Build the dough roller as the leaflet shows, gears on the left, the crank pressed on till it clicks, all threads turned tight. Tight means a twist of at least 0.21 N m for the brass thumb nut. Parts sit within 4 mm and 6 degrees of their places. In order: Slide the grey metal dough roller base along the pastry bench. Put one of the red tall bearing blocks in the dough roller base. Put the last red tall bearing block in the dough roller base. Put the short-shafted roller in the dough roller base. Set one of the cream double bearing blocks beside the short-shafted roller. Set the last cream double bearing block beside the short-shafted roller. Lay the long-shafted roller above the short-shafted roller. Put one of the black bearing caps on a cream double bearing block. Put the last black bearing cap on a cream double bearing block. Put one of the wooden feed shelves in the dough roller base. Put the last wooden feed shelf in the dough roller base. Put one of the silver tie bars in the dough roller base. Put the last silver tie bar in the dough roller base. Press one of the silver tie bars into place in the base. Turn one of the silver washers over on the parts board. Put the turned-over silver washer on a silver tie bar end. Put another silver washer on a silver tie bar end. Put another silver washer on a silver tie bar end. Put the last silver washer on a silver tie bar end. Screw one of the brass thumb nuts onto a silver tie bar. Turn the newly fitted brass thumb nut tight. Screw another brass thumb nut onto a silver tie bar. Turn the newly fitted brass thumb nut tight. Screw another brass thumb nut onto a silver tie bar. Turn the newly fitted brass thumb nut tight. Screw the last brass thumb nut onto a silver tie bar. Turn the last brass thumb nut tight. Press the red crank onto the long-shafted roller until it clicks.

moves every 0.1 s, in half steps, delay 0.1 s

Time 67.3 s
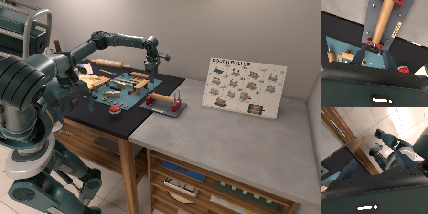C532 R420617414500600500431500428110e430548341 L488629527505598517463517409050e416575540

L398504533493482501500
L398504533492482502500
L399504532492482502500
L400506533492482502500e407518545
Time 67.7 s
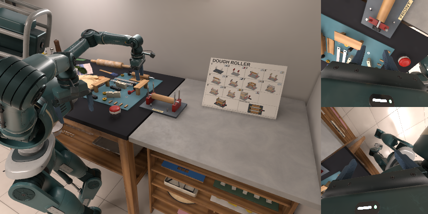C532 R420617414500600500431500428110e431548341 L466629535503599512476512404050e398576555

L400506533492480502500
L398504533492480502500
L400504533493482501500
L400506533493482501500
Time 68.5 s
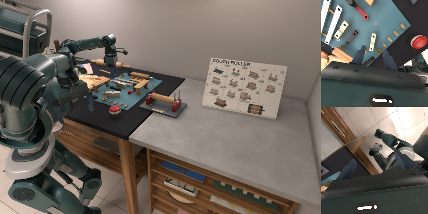C532 R420617414500600500431500428110e431548341 L426634548501600501502501400050e357595567

L481580506499496502500
L495580502
L498574499
L500558500
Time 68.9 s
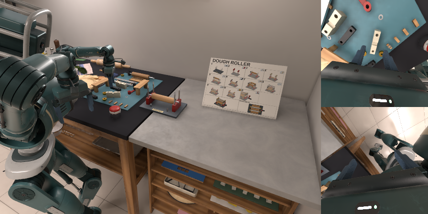C532 R420617414500600500431500428110e430548341 L421650549500600500505500400050e349602567

L500538500
L500518500
L500506500
hold
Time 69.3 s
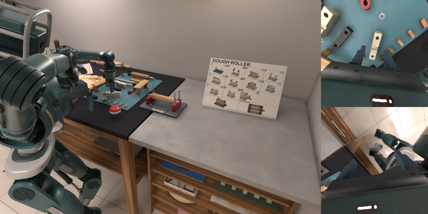C532 R420617414500600500431500428110e430548341 L421657549500600500505500400050e348603567

hold
L500514500500500500484
L501528498
L500528500
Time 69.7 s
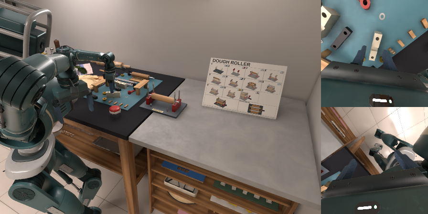C532 R420617414500600500431500428110e430548341 L421660549500600500505500400042e348603567

L500522500
L500520500
L500518500
hold
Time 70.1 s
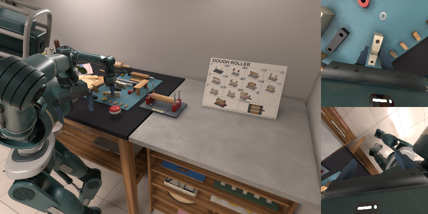C532 R420617414500600500431500428110e430548341 L421665549500600500505500400034e349603567

hold
L500500500
hold
L500500500500502500466
hold
L500500500500500500500
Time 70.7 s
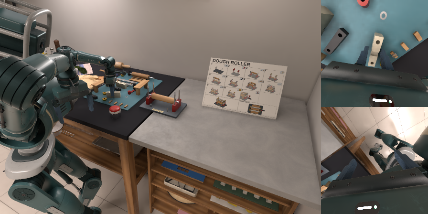C532 R420617414500600500431500428110e430548341 L421665549500600500504500400032e349603567

hold
hold
hold
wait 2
L500480500
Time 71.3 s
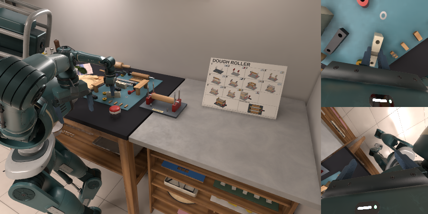C532 R420617414500600500431500428110e430548341 L421665549500600500504500400020e349603567

L500456500
L498438499
L498428499
L500414500
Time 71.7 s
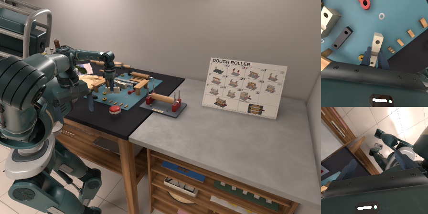C532 R420617414500600500431500428110e430548341 L421655549500600500504500400020e348603567

L503402499
L506398497500496500500
L515402494500492500500
L536426488499484502500e549450502
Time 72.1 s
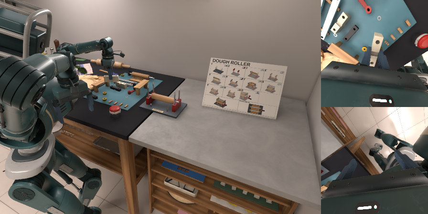C532 R420617414500600500431500428110e430548341 L422634549501600500506500400020e351600567

L562450479499474502500e566438499
L575472475502466501500e573444496
L577494471500464500500e573456492
L576500473501464498500
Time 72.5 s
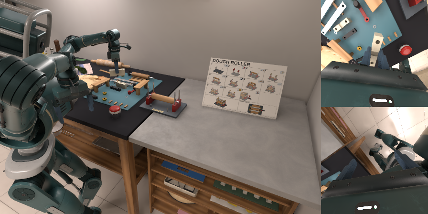C532 R420617414500600500431500428110e430547342 L435625544499600500526500404020e364589567

L575500475501464498500
L577500471499464497500
L577500471499466497500
L576500473500466500500
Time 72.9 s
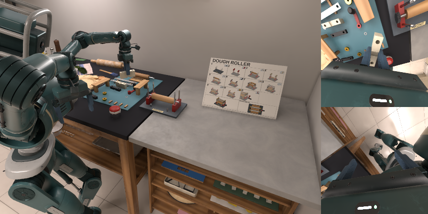C532 R420617414500600500431500428110e431547342 L452625538500600500551500414020e380581563

L576500473500464500500
L576500473501464498500
L574498472501466498500e565480460
L576498473501466498500e568484455
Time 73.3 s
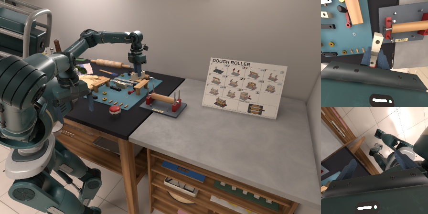C532 R420617414500600500431500428110e430547342 L468625532499600500572500431020e396577556

L576500473500466500500e568490450
L568504475498468499500
L558508481501472498500
L533518489501484498500
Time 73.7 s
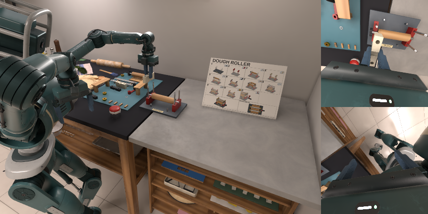C532 R420617414500600500431500428110e430547342 L484625527499600500587500450020e410574546

L512524495
L500516500
L499504502
L500500500
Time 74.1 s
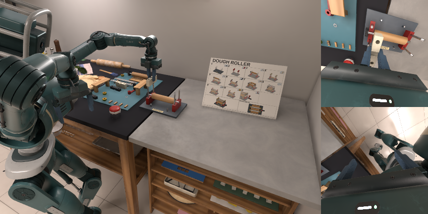C532 R420617414500600500431500428110e430547342 L487629526500600500589500454020e414576543

hold
L498500504
L495504518
L489510533
L489512533
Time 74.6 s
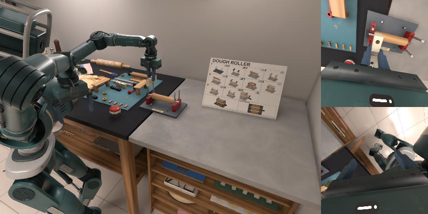C532 R420617414500600500431500428110e431548342 L486630528500600500589500454020e413576544

L491508525
L496502512
hold
L500500500
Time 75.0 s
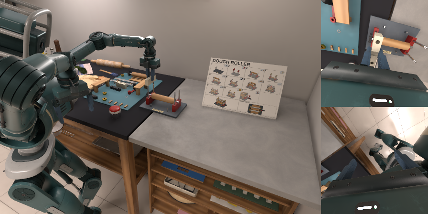C532 R420617414500600500431500428110e431548341 L485631532500600500589500454020e411578547

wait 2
L500506500500498500500
L500512500
L500514500
L500510500
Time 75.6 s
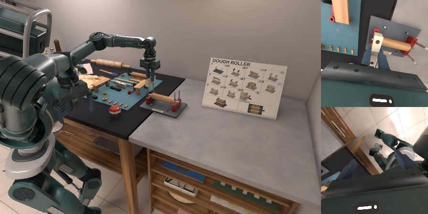C532 R420617414500600500431500428110e431548341 L485633532500600500589500455020e411578547

hold
hold
L500500500
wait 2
L500506500
L500514500
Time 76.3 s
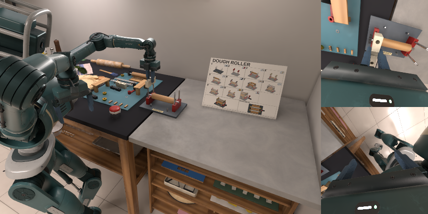C532 R420617414500600500431500428110e430548342 L485634533500600500589500455020e411579547

L502518501
L502514501
L500508500
hold
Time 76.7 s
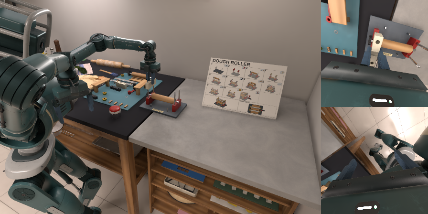C532 R420617414500600500431500428110e430548342 L485638533500600500589500455020e411580547

hold
hold
L500520500
L500542500
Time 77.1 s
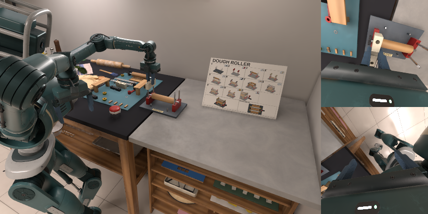C532 R420617414500600500431500428110e430548342 L485638533500600500589500455020e411580548

L500552500
L500548500
L500538500
L500526500
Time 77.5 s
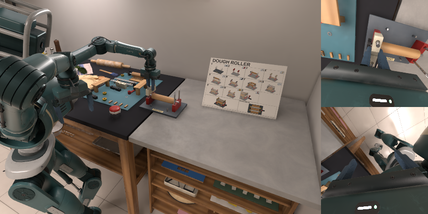C532 R420617414500600500431500428110e430548342 L485649533500600500589500455020e412584548

L500518500
L501516498
L500510500
hold
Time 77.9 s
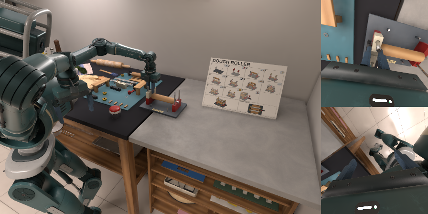C532 R420617414500600500431500428110e431547342 L485653533500600500589500455020e412587549

hold
L500504500499500502515
hold
hold
hold
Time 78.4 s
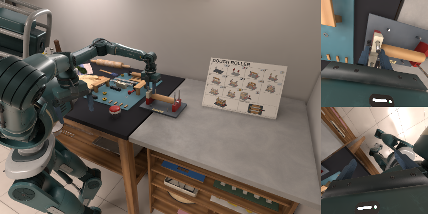C532 R420617414500600500431500428110e431548341 L485653532499600500589501455034e413587548

L500500500
hold
hold
L500478500e496484498
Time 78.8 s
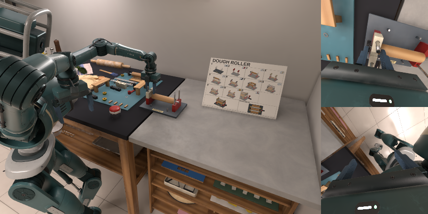C532 R420617414500600500431500428110e430548342 L485653533499600500589501455035e413587548

L500452500
L500428500
L496418503500498500500
L482420524503488499500
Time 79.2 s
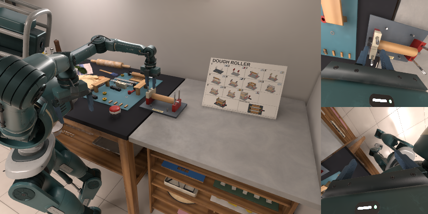C532 R420617414500600500431500428110e431547342 L485644533499600500589501455035e412583548

L463434551504478500500
L448462570504470500500
L443488580506464501500
L442500582507464504500
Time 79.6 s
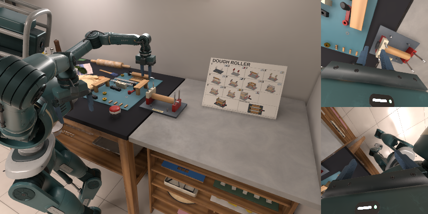C532 R420617414500600500431500428110e431547342 L476630544500600503596501472035e404577552

L440500581507464504500e445500527
L439500583506462501500
L439498583506464501500
L438500585508462502500
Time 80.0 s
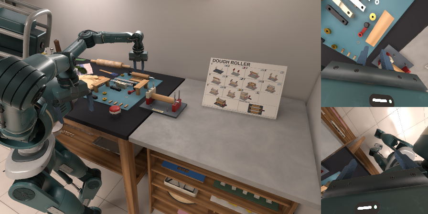C532 R420617414500600500431500428110e431548341 L463630562497600507600503500035e391578559

L441500584508462502500
L440500581506464501500
L440500581506464501500
L439500583508462502500
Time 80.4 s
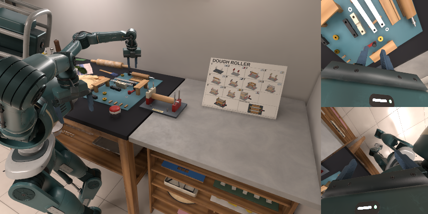C532 R420617414500600500431500428110e430548341 L450630580494599510596503527035e381581563

L439498583508462502500e467506507
L439498583508464502500
L440498581506464501500
L443500576506466501500
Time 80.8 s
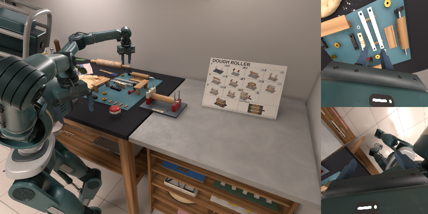C532 R420617414500600500431500428110e430548341 L437630599489598513585502553035e373584565

L450500566506470501500
L463500551506478501500
L476500532504486502500
L490500515502494501500
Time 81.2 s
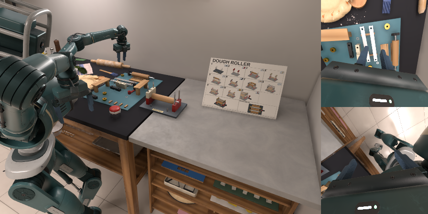C532 R420617414500600500431500428110e431548341 L427630612486598515572500569035e371586566

hold
hold
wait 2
B500499500
B502495503
